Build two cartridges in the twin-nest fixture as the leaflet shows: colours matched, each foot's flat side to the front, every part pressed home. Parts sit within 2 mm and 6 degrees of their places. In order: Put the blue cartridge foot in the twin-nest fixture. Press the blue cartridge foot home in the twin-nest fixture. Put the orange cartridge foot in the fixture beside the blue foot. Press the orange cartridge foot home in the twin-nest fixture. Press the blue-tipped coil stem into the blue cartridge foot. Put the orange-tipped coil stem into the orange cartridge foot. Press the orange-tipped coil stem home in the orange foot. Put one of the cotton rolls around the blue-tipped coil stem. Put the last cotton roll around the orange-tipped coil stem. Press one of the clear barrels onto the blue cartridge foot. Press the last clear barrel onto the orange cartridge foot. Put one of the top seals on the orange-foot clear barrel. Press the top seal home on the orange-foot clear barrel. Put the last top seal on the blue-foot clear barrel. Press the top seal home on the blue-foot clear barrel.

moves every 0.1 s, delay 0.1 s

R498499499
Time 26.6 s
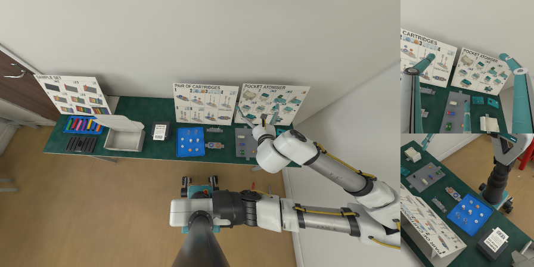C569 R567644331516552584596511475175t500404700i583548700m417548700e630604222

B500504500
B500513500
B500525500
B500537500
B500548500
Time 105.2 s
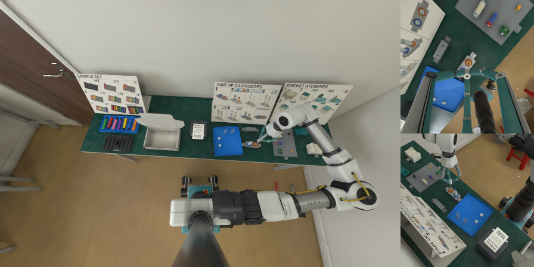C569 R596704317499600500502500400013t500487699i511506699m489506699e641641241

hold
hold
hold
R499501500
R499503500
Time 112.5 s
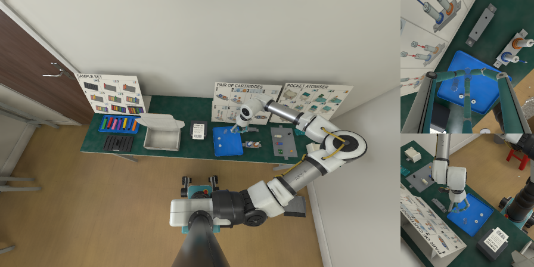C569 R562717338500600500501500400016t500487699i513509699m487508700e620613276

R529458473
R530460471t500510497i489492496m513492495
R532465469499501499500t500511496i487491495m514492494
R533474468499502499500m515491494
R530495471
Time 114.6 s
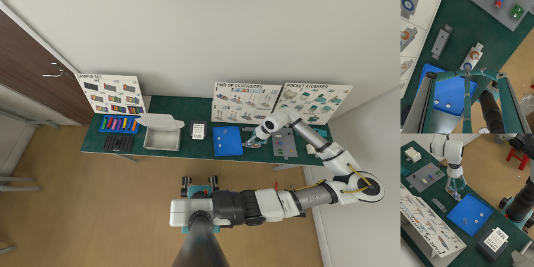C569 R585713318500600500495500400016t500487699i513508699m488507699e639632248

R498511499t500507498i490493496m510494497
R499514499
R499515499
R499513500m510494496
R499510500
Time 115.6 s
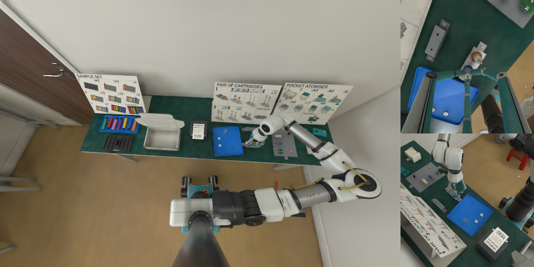C569 R585723318500600500495500400016t500487699i513508699m488507699e639633250

Rt500511496i486491495
Rm513492495
hold
hold
R499501499t500505499i493495498m507496498
R499499499t500500501i500500501m500500501
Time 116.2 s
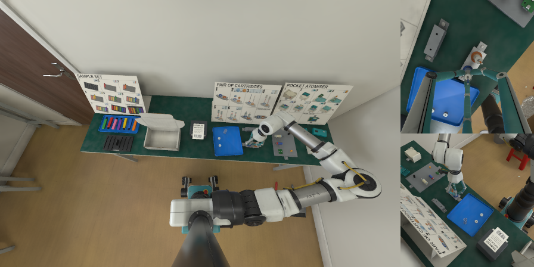C569 R585724318500600500495500400016t500487699i513508699m488507699e639633250

Rt500499500i501500500m499500500
R499498500t500499500i501501500m499501500
R499492500t500498499i501501499m498501499
R499484499t500497500i502501500m498501500
R499472499t500495500i504502500m496502500
R498464499t500495500
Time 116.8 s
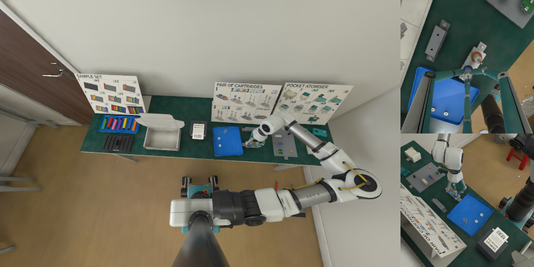C569 R585721318500600500495500400022t500483699i516510699m485509699e639633249

R492456500i501500500m497501500e498490499
R482454501
R467461504i500499500
R455473509
R448487517
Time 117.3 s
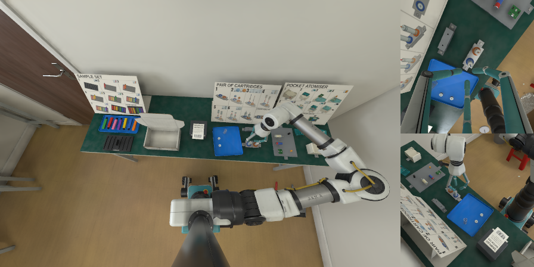C569 R579704319500600500495500400030t500479699i518511699m482510699e636624251

R447497524
R451507529
R455515533e466487548
R461523533
R465529531
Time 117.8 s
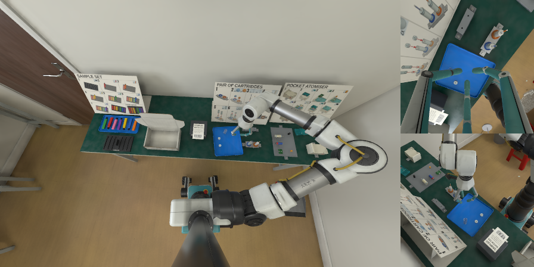C569 R558703330501600499495499400030t500479699i519510699m482510699e620607271

R471530525
R477528518
R485522511
R490516505
R495508502
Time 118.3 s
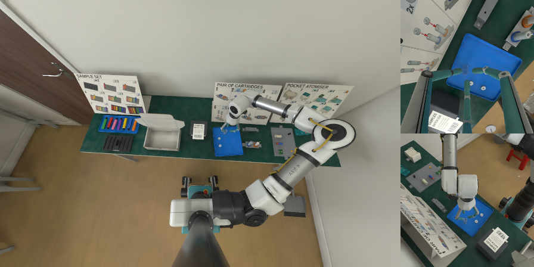C569 R546716340501600499495499400030t500479699i519510699m482510699e608607287

hold
hold
hold
R499503499
R499508498
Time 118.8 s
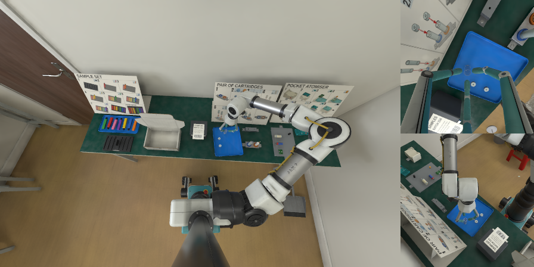C569 R545718341500600500495500400030t500479699i519510699m482510699e607608288

R499515498
R499518498
R499516499
R499511499
R499505499
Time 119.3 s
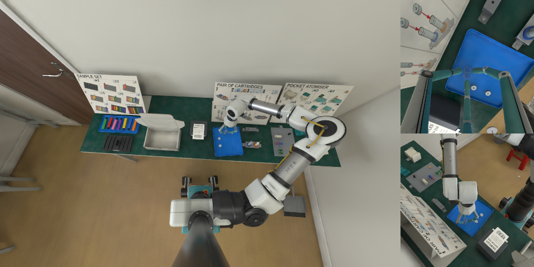C569 R545725340500600500495500400030t500479699i519510699m482510699e606610291

hold
hold
hold
Rt500502500i498499500m502499500
R499500499t500504500i496498500m504498500
Rt500504500i496498500
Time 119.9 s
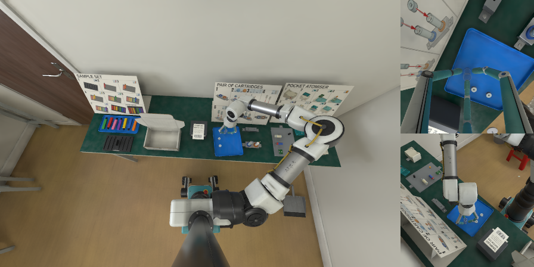C569 R545726341500600500495500400027t500480699i518510699m483510699e605611291

Rt500504500i496498500m504498500
Rt500504500i496498500m504498500
R500498499t500504500i496498500m504498500
R500495499t500501499i498499499m502499499e506504498
R500490498t500505498i493496497m507496497
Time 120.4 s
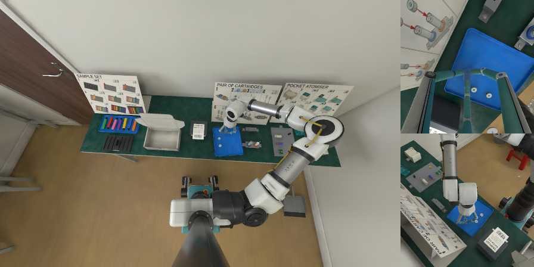C569 R545726341500600500495500400018t500485700i513508700m487508700e605611291

R505484496t500509497i488493495m512493495
R511478493t500510497i486492495m514492495
R521471489
R529465485500499500500
R538461481i488493495m513492495
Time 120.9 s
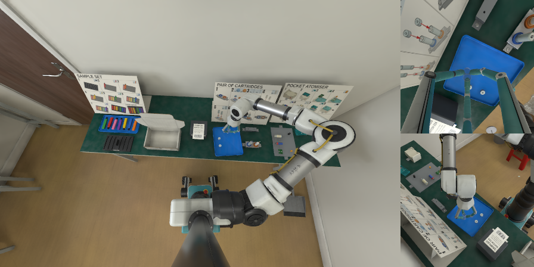C569 R550718338500600500495500400016t500485699i512507699m488507699e610610286

R543458478500499500500e538507451
R546458477e538513449
R548460476499499500500e535517450
R549463476499499499500e532521452
R551466475499499499500e530529454
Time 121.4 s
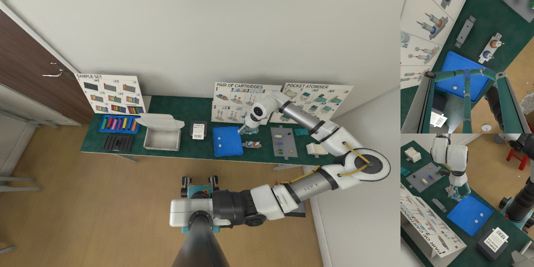C569 R570700329499600501497501400016t500485699i512507699m488507699e627612263

R554474474
R555485473499499499500
R548509476
R536530481499499498500
R521542489499499498500
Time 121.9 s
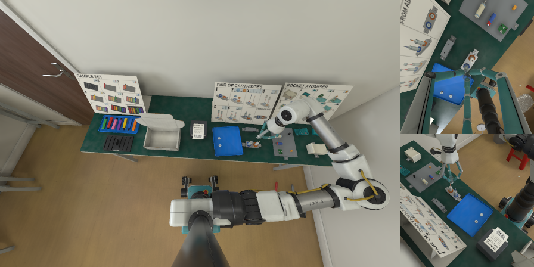C569 R593695318498600501498501400016t500485699i512507699m488507699e639631244

R508541495
R501532498
R499522499500499499500
R499511499m512491495
R499504499
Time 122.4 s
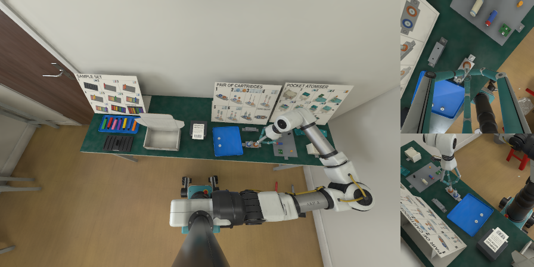C569 R597710316500600500499500400016t500485699i512507699m488507699e642644240

hold
hold
R499500500
R498502501
R498504500
R499505500
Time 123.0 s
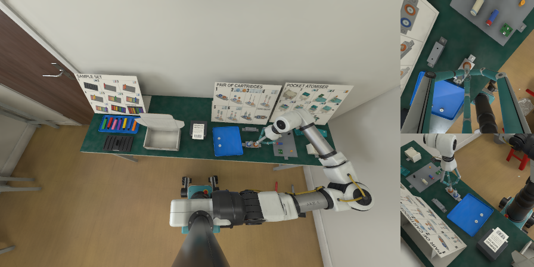C569 R597711316500600500500500400016t500485699i512507699m487507699e642644240

R499505499
R499506499
R499509499
R499512499
R499514499
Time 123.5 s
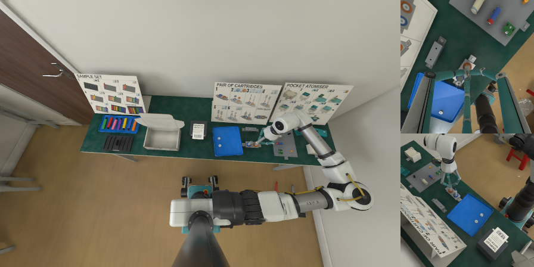C569 R597715316500600500499500400016t500485699i512507699m487507699e642645240

R499515499
R499513499
R499510500
R499507500
R499506499
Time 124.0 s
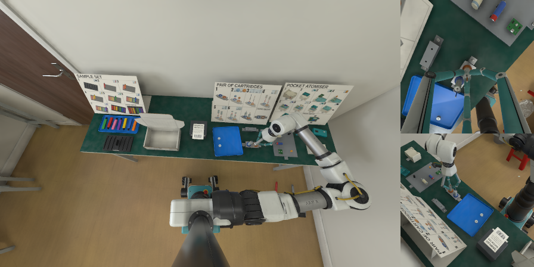C569 R597721316500600500500500400016t500485699i512507699m487507699e642647240

R499506499i490493497m514492495
R499507499
hold
hold
Ri488493495m512491495
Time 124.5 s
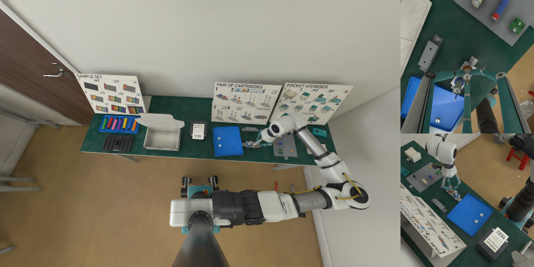C569 R597723317500600500500500400016t500486699i512507699m488507699e643647240

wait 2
R499500499t500505499i494496499m506495498
R499499499t500501500i500500501m500500501
R499499499t500499500i501500500m499501500
R499498499t500498500i501501500m499501500
R499492499t500498499i502501499m499501499
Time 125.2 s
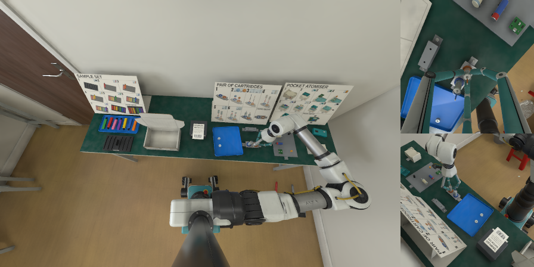C569 R597723317500600500499500400019t500484699i514508699m486508699e643647240

R499483499t500497500i502501500m498501500
R499471499i503501500m497501500
R497462499i503502500m497501500
R488457499t500498500m498501500e497478505
R476458499m498501500e494466511
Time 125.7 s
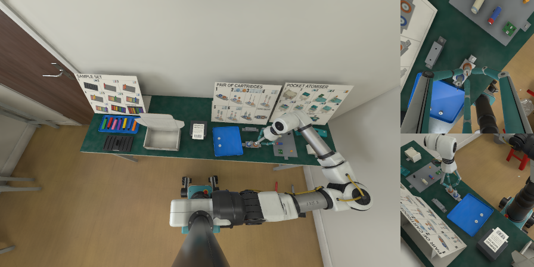C569 R597713316500600500499500400026t500481699i517510699m483510699e642646240

R459470499e490456518
R447485499t500499501e485453525
R440498498e481454530
R438506498e478460534
R438512498
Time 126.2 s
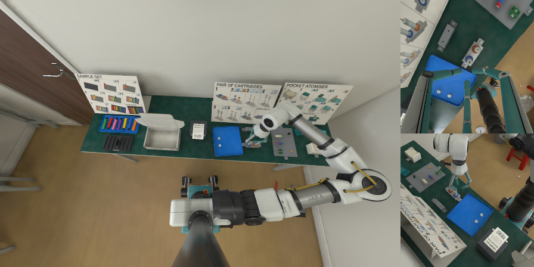C569 R577704317501600500500500400030t500479700i518510699m481511699e636625249

R440516498
R441521499
R443525498
R446529498e464488547
R450532498e465495546
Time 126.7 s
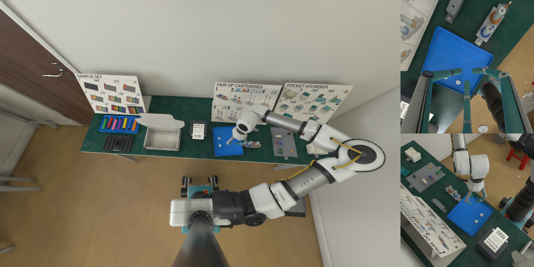C569 R551713316501600500500500400030t500479700i518510699m481511699e621608270

R458531499e468501541
R466528499e477509534
R477521499e488515524
R485514498e497516515
R492507498e501512507
